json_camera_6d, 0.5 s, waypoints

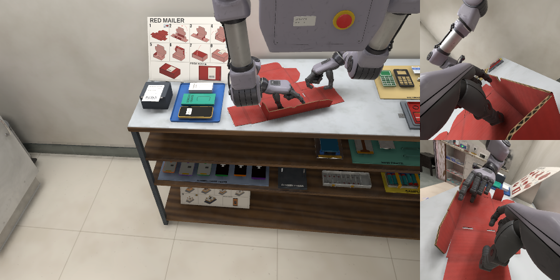R 469 -222 1490, -5 85 52, -98 -13 11, 28, tips 15 16 109, 24 76 110, 5 43 75, -11 40 67, -27 38 60. L 342 -150 1439, 58 61 54, -81 33 49, 50, tips 16 -6 126, 25 -97 126, 5 -43 75, -11 -40 66, -27 -38 60. Base. Camera 987, -9 -70 -71
{"right": {"position": [0.469, -0.222, 1.490], "rotation": [-0.167, 0.510, -0.844, -0.985, -0.132, 0.115], "gripper": 0.028, "thumb": [0.015, 0.016, 0.109], "index": [0.024, 0.076, 0.110], "middle": [0.005, 0.043, 0.075], "ring": [-0.011, 0.040, 0.067], "little": [-0.027, 0.038, 0.060]}, "left": {"position": [0.342, -0.150, 1.439], "rotation": [-0.121, 0.718, -0.685, -0.805, 0.333, 0.491], "gripper": 0.050, "thumb": [0.016, -0.006, 0.126], "index": [0.025, -0.097, 0.126], "middle": [0.005, -0.043, 0.075], "ring": [-0.011, -0.040, 0.066], "little": [-0.027, -0.038, 0.060]}, "base": [0.000, 0.000, 0.000]}

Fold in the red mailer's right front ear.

{"right": {"position": [0.467, -0.221, 1.489], "rotation": [-0.165, 0.510, -0.844, -0.985, -0.133, 0.113], "gripper": 0.017, "thumb": [0.015, 0.023, 0.109], "index": [0.022, 0.066, 0.110], "middle": [0.005, 0.043, 0.075], "ring": [-0.011, 0.040, 0.067], "little": [-0.027, 0.037, 0.059]}, "left": {"position": [0.338, -0.139, 1.442], "rotation": [-0.124, 0.714, -0.689, -0.802, 0.337, 0.494], "gripper": 0.073, "thumb": [0.017, 0.017, 0.120], "index": [0.025, -0.098, 0.126], "middle": [0.005, -0.043, 0.075], "ring": [-0.011, -0.040, 0.065], "little": [-0.027, -0.037, 0.060]}, "base": [0.000, 0.000, 0.000]}
